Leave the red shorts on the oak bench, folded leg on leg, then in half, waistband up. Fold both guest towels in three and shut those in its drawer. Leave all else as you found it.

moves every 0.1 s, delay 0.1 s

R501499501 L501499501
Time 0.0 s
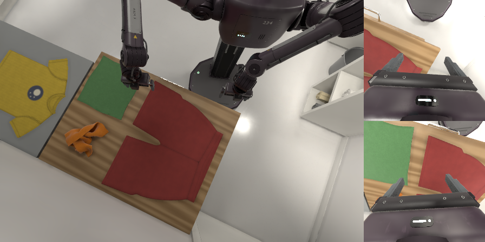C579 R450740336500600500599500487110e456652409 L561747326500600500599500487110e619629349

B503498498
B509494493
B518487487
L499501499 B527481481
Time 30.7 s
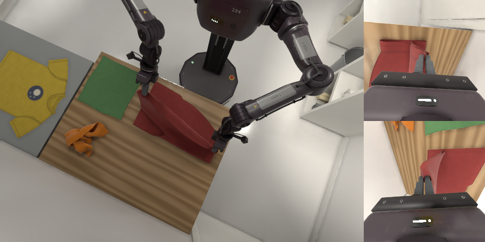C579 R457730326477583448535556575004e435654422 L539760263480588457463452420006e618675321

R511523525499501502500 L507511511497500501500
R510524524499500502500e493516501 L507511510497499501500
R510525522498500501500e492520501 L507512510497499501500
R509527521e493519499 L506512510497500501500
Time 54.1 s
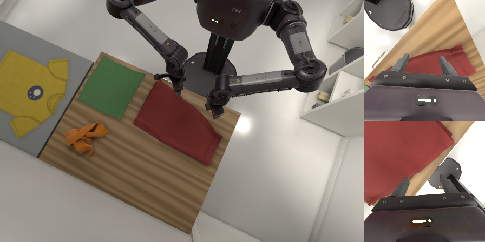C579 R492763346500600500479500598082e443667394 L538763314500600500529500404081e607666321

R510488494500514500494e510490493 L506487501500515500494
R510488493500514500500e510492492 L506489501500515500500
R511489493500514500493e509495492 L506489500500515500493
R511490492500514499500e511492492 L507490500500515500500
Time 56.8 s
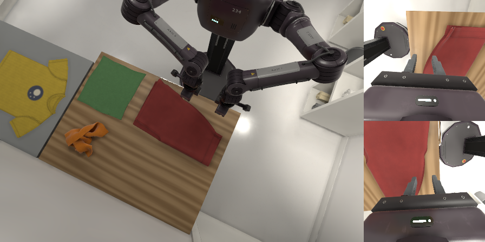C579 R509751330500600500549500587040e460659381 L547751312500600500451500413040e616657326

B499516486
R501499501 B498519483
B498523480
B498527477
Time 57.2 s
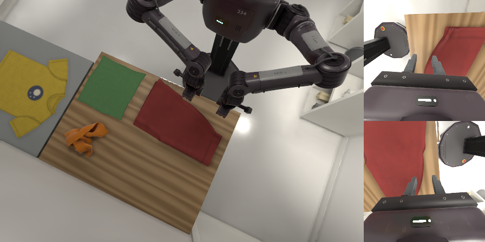C579 R512751330500600500554500584040e466659384 L549751310500600500446500416040e619657319

B498531474
B497535471
B497538467
B498541464
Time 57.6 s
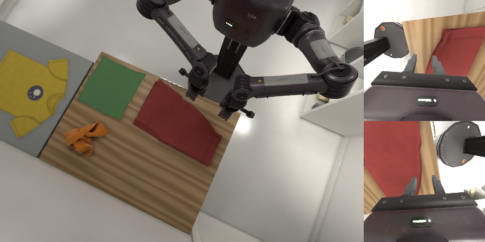C579 R518751330500600500561500579040e477659388 L553751306500600500439500421040e623657309

B498544462
B497547460
B497550458
B497552456
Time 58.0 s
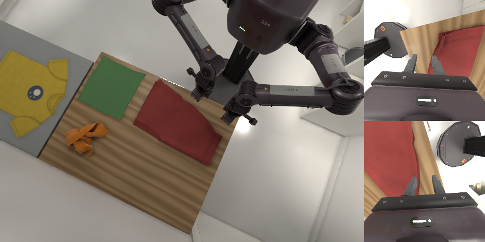C579 R524751328500600500569500572040e487659390 L556751301500600500431500428040e626657299

B497555453
B497557451
B497559449
B497561448
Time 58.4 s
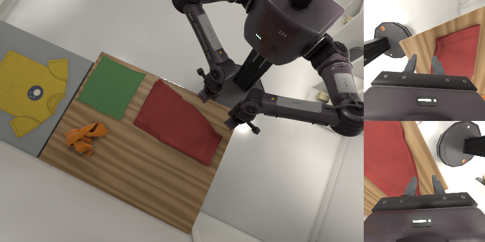C579 R533751325500600500580500560040e509659392 L561751293500600500420500440040e629657277

B497563447
B498564445
B498565444
B497566444
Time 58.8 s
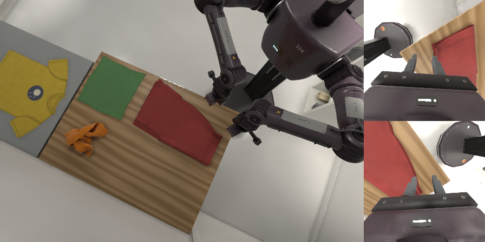C579 R541751321500600500588500547040e524659391 L563751285500600500412500453040e629657262

B497566443
B497566443
B497567443
B497567443
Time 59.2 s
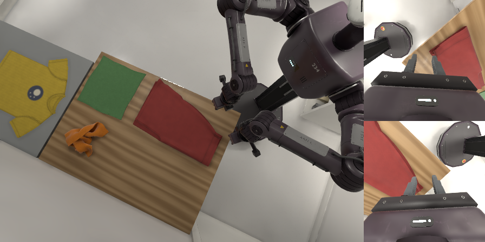C579 R549751315500600500595500531040e545659386 L565751275500600500405500469040e625657241

B497567443
B497566444
B497565444
B497563445
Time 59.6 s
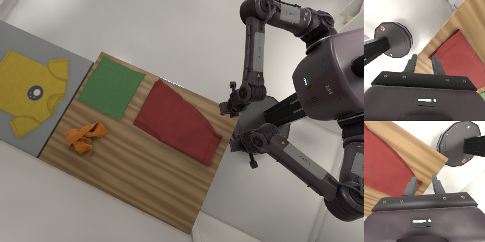C579 R557751305500600500599500512040e569659375 L564751264500600500401500488040e616657216

B497563446
B497561448
B497559449
B497557451
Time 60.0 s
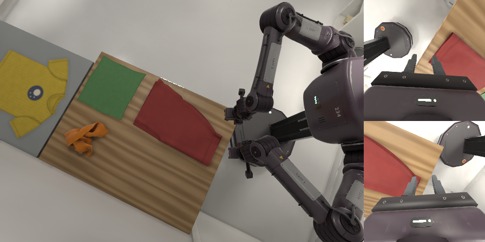C579 R561751297500600500600500496040e585659364 L562751255500600500400500504040e605657200

B497556453
B498553455
B498550457
B497548459
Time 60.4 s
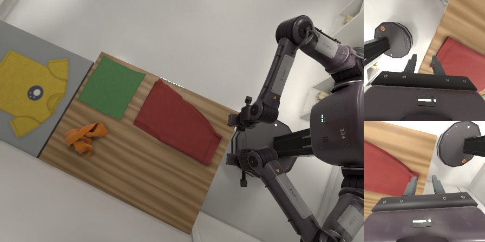C579 R564751290500600500599500483040e595659355 L560751248500600500401500517040e597657189

B497545462
B497541464
B497538467
B498535470
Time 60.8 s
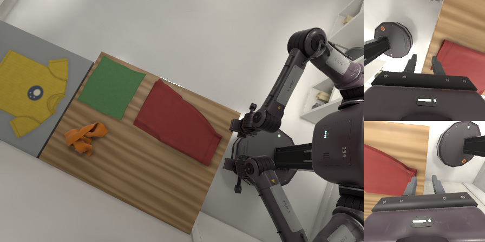C579 R566751283500600500596500471040e606659342 L556751242500600500404500529040e584657178

B498531473
B498528476
B498524480
B499520483
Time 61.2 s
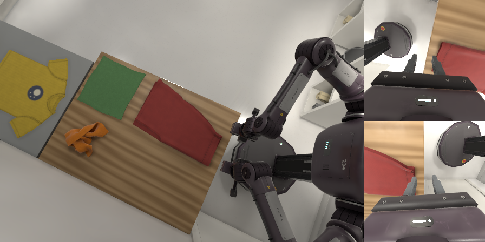C579 R567751279500600500593500464040e610659336 L554751239500600500407500536040e578657173

B499516486
B499512489
B499508493
B499505496
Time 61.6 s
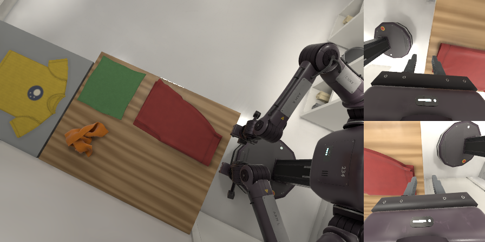C579 R567751277500600500592500461040e613659332 L553751237500600500408500539040e574657170

L502499501
hold
hold
hold
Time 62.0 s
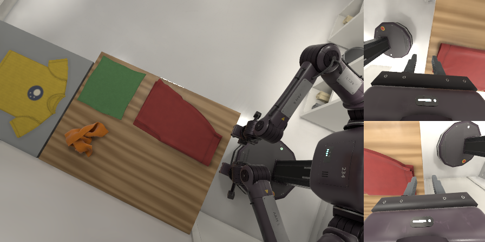C579 R567751277500600500592500460040e613659331 L553751237500600500408500540040e573657170

hold
hold
R494504500499500500497 L495504502501500500497
R486509501499501501500 L488509505
R478516502498501501500 L482514507502501499493
